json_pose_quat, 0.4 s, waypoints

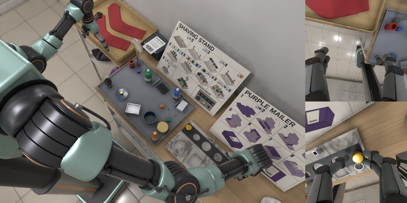R 391 -637 103, 0 0 -100, -49 -87 0, 31, tips 0 -24 145, 12 24 147, -12 24 147. L 491 230 189, 0 0 -100, 0 -100 0, 126, tips 0 75 145, 12 -74 147, -12 -74 147. Base. Camera 94 -440 1032, 33 25 -91, 61 -79 0
{"right": {"position": [0.391, -0.637, 0.103], "rotation": [0.001, 0.968, -0.252, -0.001], "gripper": 0.031, "thumb": [0.000, -0.024, 0.145], "index": [0.012, 0.024, 0.147], "middle": [-0.012, 0.024, 0.147]}, "left": {"position": [0.491, 0.230, 0.189], "rotation": [0.000, -1.000, 0.000, 0.001], "gripper": 0.126, "thumb": [0.000, 0.075, 0.145], "index": [0.012, -0.074, 0.147], "middle": [-0.012, -0.074, 0.147]}, "base": [0.000, 0.000, 0.000]}

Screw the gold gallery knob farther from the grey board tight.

{"right": {"position": [0.389, -0.636, 0.102], "rotation": [0.000, 0.977, 0.214, -0.002], "gripper": 0.032, "thumb": [0.000, -0.025, 0.145], "index": [0.012, 0.024, 0.146]}}
